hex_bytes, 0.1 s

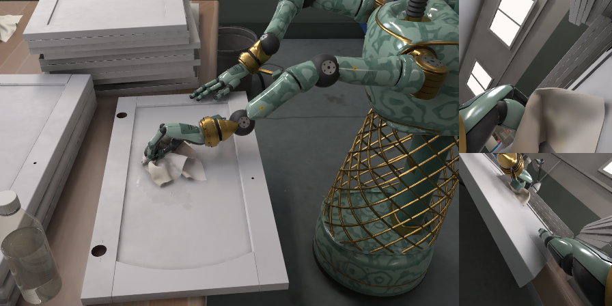R -23 662 1041, -28 95 -15, -84 -32 -44, 25, tips 47 87 62, 22 121 81, 3 129 85. L -164 612 764, -68 70 -20, 67 71 20, 0, tips 11 -33 105, 18 -39 105, 3 -40 106. Camera 642, 0 62 78, 100 0 0

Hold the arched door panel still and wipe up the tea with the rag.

800800800800800800E1180080080080080080080080080085982E7D37F980F81AFFF800800800800800800800800800
